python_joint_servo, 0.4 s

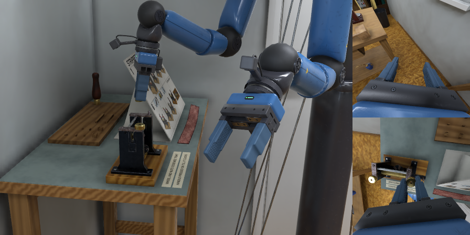R joints -28 18 97 -1 -105 -150, 511 12 195, 16 6 -98, -3 -100 -7, 24. L joints 42 -9 119 0 -55 167, 432 532 231, 61 55 -57, 55 -81 -18, 66. Torso joints 845. Base. Camera 660 1135 514, -21 -92 -32, -98 22 1
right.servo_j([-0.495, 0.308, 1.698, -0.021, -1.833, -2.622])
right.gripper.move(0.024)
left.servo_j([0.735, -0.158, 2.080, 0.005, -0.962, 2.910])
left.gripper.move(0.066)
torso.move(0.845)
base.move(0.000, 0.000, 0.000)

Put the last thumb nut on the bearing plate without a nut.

right.servo_j([-0.580, 0.250, 1.735, -0.061, -1.772, -2.855])
right.gripper.move(0.000)
left.servo_j([0.734, -0.158, 2.080, 0.004, -0.962, 2.911])
